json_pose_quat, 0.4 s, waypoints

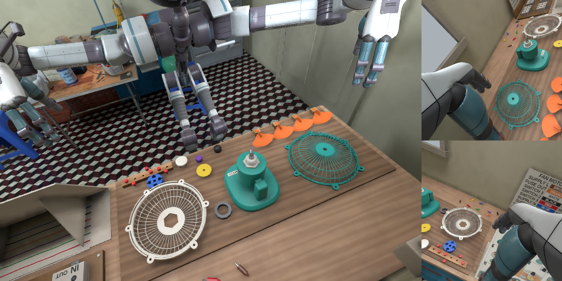R 579 -479 1128, -1 23 -97, 100 4 0, 119, tips 21 -14 152, 30 130 154, 6 130 155. L 756 363 1114, -8 7 -99, -77 63 10, 119, tips 22 14 152, 30 -130 154, 6 -130 154. Base. Camera 1143 -180 1454, -67 14 -73, 35 93 -13
{"right": {"position": [0.579, -0.479, 1.128], "rotation": [0.084, -0.689, -0.715, -0.080], "gripper": 0.119, "thumb": [0.021, -0.014, 0.152], "index": [0.030, 0.130, 0.154], "middle": [0.006, 0.130, 0.155]}, "left": {"position": [0.756, 0.363, 1.114], "rotation": [0.020, 0.425, -0.904, -0.047], "gripper": 0.119, "thumb": [0.022, 0.014, 0.152], "index": [0.030, -0.130, 0.154], "middle": [0.006, -0.130, 0.154]}, "base": [0.000, 0.000, 0.000]}

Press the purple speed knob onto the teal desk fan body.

{"right": {"position": [0.603, -0.481, 1.098], "rotation": [0.112, -0.655, -0.741, -0.101]}, "left": {"position": [0.756, 0.363, 1.113]}}
